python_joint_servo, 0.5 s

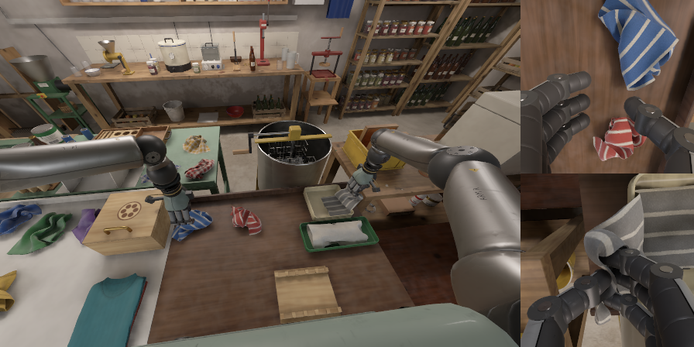R joints 83 43 -116 43 -64 18 2, 601 -530 101, 0 -2 -100, -4 100 -2, 0, tips 0 -5 143, 23 2 145, 0 12 148, -23 0 144. L joints 97 42 -112 104 -72 1 -29, 507 231 186, -1 0 -100, 100 -1 -1, 32, tips 0 26 145, 23 -24 147, 0 -24 146, -23 -24 147. Torso joints 848. Base. Camera 136 -10 775, 68 -7 -73, -11 -99 0
right.servo_j([1.450, 0.757, -2.031, 0.745, -1.119, 0.309, 0.042])
right.gripper.move(0.000)
right.move_thumb(0.000, -0.005, 0.143)
right.move_index(0.023, 0.002, 0.145)
right.move_middle(0.000, 0.012, 0.148)
right.move_ring(-0.023, 0.000, 0.144)
left.servo_j([1.689, 0.740, -1.951, 1.818, -1.264, 0.018, -0.514])
left.gripper.move(0.032)
left.move_thumb(0.000, 0.026, 0.145)
left.move_index(0.023, -0.024, 0.147)
left.move_middle(0.000, -0.024, 0.146)
left.move_ring(-0.023, -0.024, 0.147)
torso.move(0.848)
base.move(0.000, 0.000, 0.000)

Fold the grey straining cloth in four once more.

right.servo_j([1.439, 0.745, -2.037, 0.716, -1.113, 0.324, 0.032])
right.move_thumb(0.000, 0.001, 0.140)
right.move_middle(0.000, 0.002, 0.144)
left.move_index(0.023, -0.024, 0.146)
